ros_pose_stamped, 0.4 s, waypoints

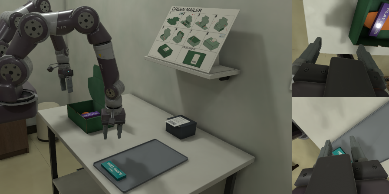R 392 -281 107, 7 17 -98, 92 -40 -1, 48. L 417 285 145, 1 -17 -98, 0 -99 17, 94. Base. Camera -112 -1125 632, 59 74 -33, 79 -61 5
right_pose: {position: {x: 0.3921, y: -0.2812, z: 0.1073}, orientation: {x: -0.833, y: -0.546, z: -0.076, w: 0.053}}
right_gripper: {position: 0.0480}
left_pose: {position: {x: 0.4175, y: 0.2845, z: 0.1452}, orientation: {x: 0.996, y: 0.000, z: 0.006, w: 0.086}}
left_gripper: {position: 0.0939}
base: {forward: 0.0000, left: 0.0000, turn_left: 0.000}

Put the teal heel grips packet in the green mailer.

right_pose: {position: {x: 0.3352, y: -0.4308, z: 0.0981}, orientation: {x: -0.693, y: -0.715, z: -0.060, w: 0.068}}
left_pose: {position: {x: 0.4174, y: 0.2839, z: 0.1459}, orientation: {x: 0.996, y: 0.000, z: 0.006, w: 0.086}}
base: {forward: 0.0000, left: 0.0002, turn_left: 0.000}
